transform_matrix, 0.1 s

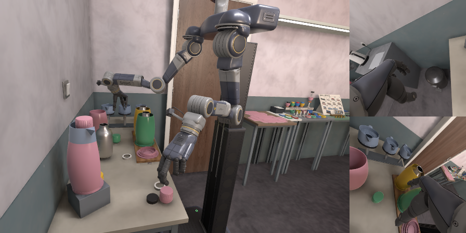R 504 -401 292, -3 0 -100, -59 -81 2, 96, tips 15 -12 123, 23 104 125, 6 107 125, -10 40 66, -21 39 60. L 341 420 290, -1 0 -100, -78 -63 1, 58, tips 15 -10 124, 24 -84 125, 6 -84 125, -10 -40 66, -21 -39 59. Base. Camera 493 908 635, -27 -92 -29, -96 26 8
right matrix: 0.808 -0.588 -0.028 0.504 -0.589 -0.808 0.000 -0.401 -0.023 0.016 -1.000 0.292; gripper: 0.096; thumb: 0.015 -0.012 0.123; index: 0.023 0.104 0.125; middle: 0.006 0.107 0.125; ring: -0.010 0.040 0.066; little: -0.021 0.039 0.060
left matrix: 0.627 -0.779 -0.008 0.341 -0.779 -0.627 -0.002 0.420 -0.004 0.008 -1.000 0.290; gripper: 0.058; thumb: 0.015 -0.010 0.124; index: 0.024 -0.084 0.125; middle: 0.006 -0.084 0.125; ring: -0.010 -0.040 0.066; little: -0.021 -0.039 0.059
base: 0.000 0.000 0.000

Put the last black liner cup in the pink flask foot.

right matrix: 0.808 -0.588 -0.026 0.501 -0.589 -0.808 0.001 -0.401 -0.021 0.014 -1.000 0.293; thumb: 0.015 -0.013 0.123; index: 0.023 0.106 0.125; middle: 0.007 0.107 0.126
left matrix: 0.627 -0.779 -0.006 0.339 -0.779 -0.627 -0.002 0.420 -0.002 0.006 -1.000 0.291; gripper: 0.059; index: 0.024 -0.083 0.125; ring: -0.010 -0.041 0.066; little: -0.021 -0.039 0.060
